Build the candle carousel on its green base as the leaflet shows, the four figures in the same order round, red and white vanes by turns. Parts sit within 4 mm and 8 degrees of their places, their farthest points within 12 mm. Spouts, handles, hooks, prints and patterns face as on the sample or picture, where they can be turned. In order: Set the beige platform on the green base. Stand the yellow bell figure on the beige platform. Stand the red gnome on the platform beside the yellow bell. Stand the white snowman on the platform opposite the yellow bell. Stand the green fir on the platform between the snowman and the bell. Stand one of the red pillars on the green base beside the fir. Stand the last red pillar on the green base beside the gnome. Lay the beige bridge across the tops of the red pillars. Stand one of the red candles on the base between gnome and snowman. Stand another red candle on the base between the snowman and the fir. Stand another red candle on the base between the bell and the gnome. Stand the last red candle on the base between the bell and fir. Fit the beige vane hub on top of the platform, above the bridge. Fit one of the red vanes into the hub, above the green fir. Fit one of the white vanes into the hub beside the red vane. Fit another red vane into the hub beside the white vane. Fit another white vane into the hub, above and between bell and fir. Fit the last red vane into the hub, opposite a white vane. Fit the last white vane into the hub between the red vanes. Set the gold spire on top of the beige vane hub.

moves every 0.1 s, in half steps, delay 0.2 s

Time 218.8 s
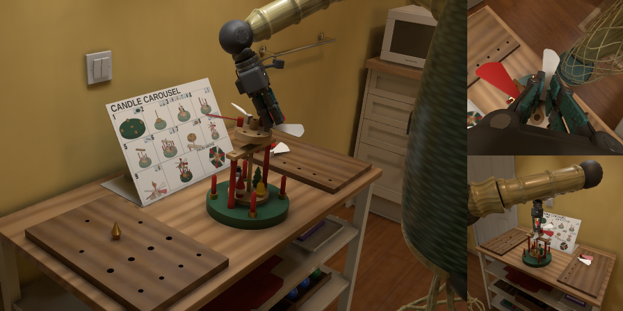C524 R530617578547588492483500401013e605520625

R500494498
hold
hold
hold
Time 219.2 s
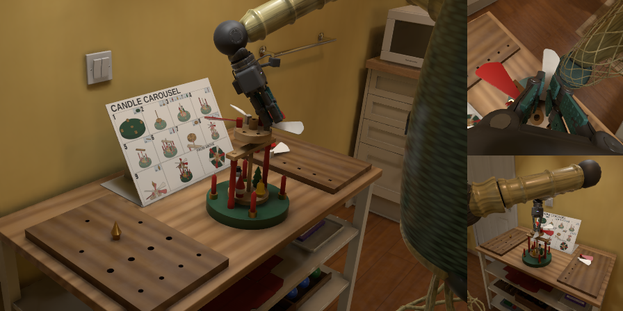C524 R530617579551585491483500401013e602520625

R498498500500500500510
R500498500500500500507
hold
R500500498
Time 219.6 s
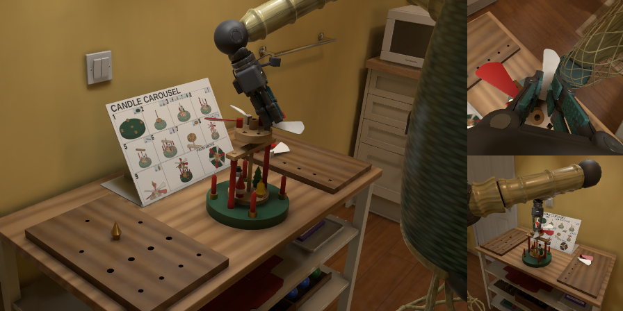C524 R530616579551585491483500401023e603520625

hold
hold
hold
hold
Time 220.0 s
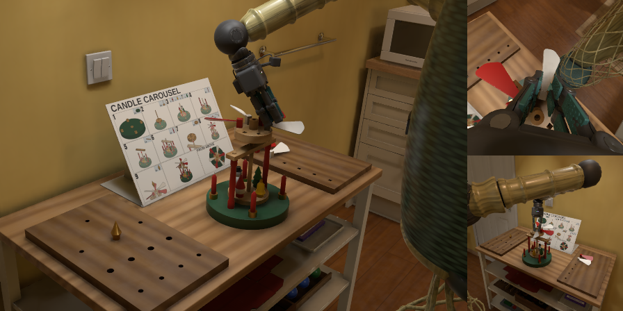C524 R530616579551585491483500401020e603520625

hold
R500482498
R498466504500498500500
R491458531500488500500
R484462562500478500500e510494501
R477488587500474500500
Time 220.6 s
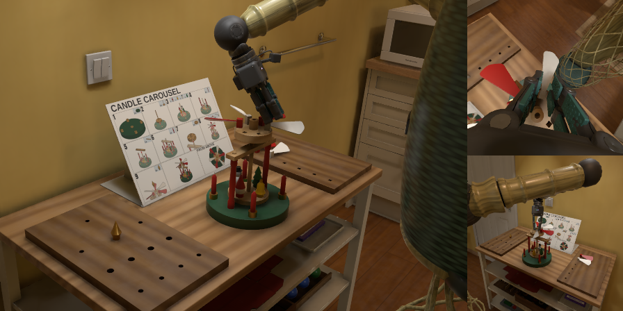C524 R530613579551586491484500401020e604518624

R474518601500472500500
R472536603502472500500
R476542601502472500500
R482544600502470502500
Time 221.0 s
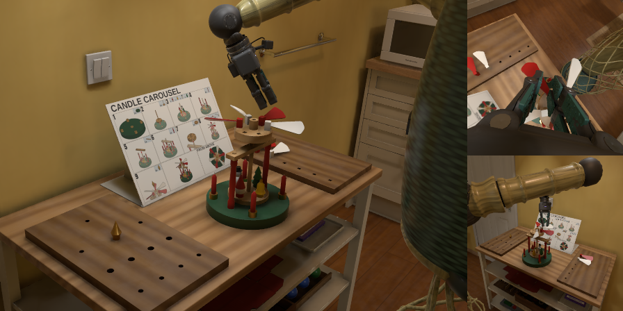C524 R525610597552586500502499400020e604518625

R488544602502470502500
R496544603500470502500
R502544602500472502500e511524507
R510544601502472502500
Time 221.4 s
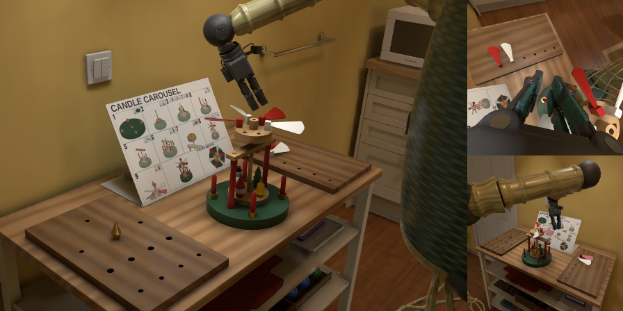C524 R521619619550586511523499403020e602521625

R518544601502470502500
R522544598502470502500
R524548596502470502500
R525560590500470502500
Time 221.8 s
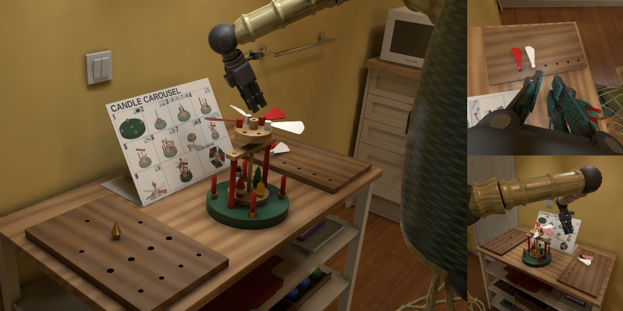C524 R523628642547586521542499409020e604526626

R524572580500470502500
R519586566502472502500
R513594549502472502500e500546504
R507590529500474502500e498542502
